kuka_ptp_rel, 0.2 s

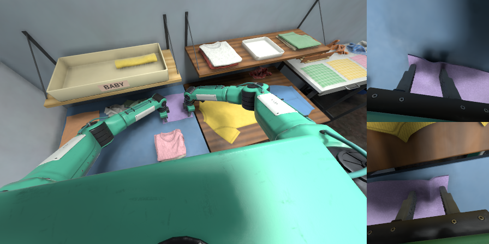R joints 62 21 -100 60 79 -58 -51, 646 -148 16, -1 6 -100, -100 -9 0, 46. L joints 51 10 -79 57 57 -70 -36, 629 33 16, 1 -5 -100, 99 10 0, 46. Torso joints 792. Base. Camera 121 -13 807, 49 -9 -87, -18 -98 0

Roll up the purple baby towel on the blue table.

R: PTP_REL {A1 0.07, A2 0.38, A3 -0.10, A4 0.88, A5 -0.18, A6 -0.54, A7 0.62}
R: GRIP(40.9)
L: PTP_REL {A1 -0.18, A2 0.42, A3 -0.30, A4 1.19, A5 -0.21, A6 -0.11, A7 0.85}
L: GRIP(41.2)
